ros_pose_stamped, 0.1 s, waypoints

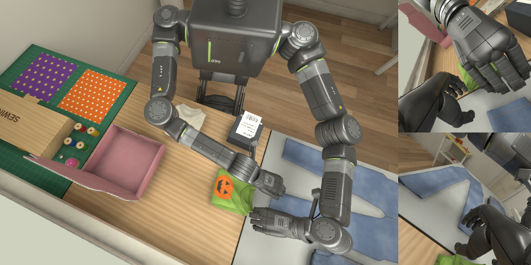R 496 231 66, 3 14 -99, 12 98 14, 44, tips 15 18 124, 21 76 126, 4 77 125, -13 76 122, -28 78 109. L 613 229 68, 6 1 -100, 9 100 1, 44, tips 15 -18 124, 21 -76 125, 4 -76 125, -13 -77 122, -27 -79 109. Base. Camera 613 -1 779, -36 -8 -93, -19 98 -1
right_pose: {position: {x: 0.4960, y: 0.2311, z: 0.0663}, orientation: {x: 0.062, y: 0.995, z: 0.071, w: 0.009}}
right_gripper: {position: 0.0436}
right_thumb: {thumb_x: 0.0146, thumb_y: 0.0179, thumb_z: 0.1245}
right_index: {index_x: 0.0208, index_y: 0.0765, index_z: 0.1256}
right_middle: {middle_x: 0.0041, middle_y: 0.0765, middle_z: 0.1254}
right_ring: {ring_x: -0.0130, ring_y: 0.0763, ring_z: 0.1216}
right_little: {little_x: -0.0280, little_y: 0.0784, little_z: 0.1092}
left_pose: {position: {x: 0.6128, y: 0.2285, z: 0.0683}, orientation: {x: 0.045, y: 0.999, z: 0.004, w: 0.028}}
left_gripper: {position: 0.0437}
left_thumb: {thumb_x: 0.0148, thumb_y: -0.0176, thumb_z: 0.1243}
left_index: {index_x: 0.0212, index_y: -0.0764, index_z: 0.1252}
left_middle: {middle_x: 0.0041, middle_y: -0.0763, middle_z: 0.1253}
left_ring: {ring_x: -0.0125, ring_y: -0.0769, ring_z: 0.1216}
left_little: {little_x: -0.0273, little_y: -0.0790, little_z: 0.1094}
base: {forward: 0.0000, left: 0.0000, turn_left: 0.000}

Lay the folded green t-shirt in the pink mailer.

right_pose: {position: {x: 0.4955, y: 0.2255, z: 0.0775}, orientation: {x: 0.062, y: 0.995, z: 0.083, w: 0.009}}
right_gripper: {position: 0.0455}
right_thumb: {thumb_x: 0.0146, thumb_y: 0.0163, thumb_z: 0.1245}
right_middle: {middle_x: 0.0041, middle_y: 0.0764, middle_z: 0.1253}
right_ring: {ring_x: -0.0130, ring_y: 0.0770, ring_z: 0.1216}
right_little: {little_x: -0.0279, little_y: 0.0799, little_z: 0.1092}
left_pose: {position: {x: 0.6146, y: 0.2333, z: 0.0792}, orientation: {x: 0.045, y: 0.998, z: 0.021, w: 0.028}}
left_thumb: {thumb_x: 0.0150, thumb_y: -0.0180, thumb_z: 0.1243}
left_index: {index_x: 0.0211, index_y: -0.0764, index_z: 0.1252}
left_middle: {middle_x: 0.0041, middle_y: -0.0762, middle_z: 0.1252}
left_ring: {ring_x: -0.0125, ring_y: -0.0770, ring_z: 0.1216}
left_little: {little_x: -0.0274, little_y: -0.0781, little_z: 0.1093}
base: {forward: -0.0001, left: 0.0000, turn_left: 0.000}
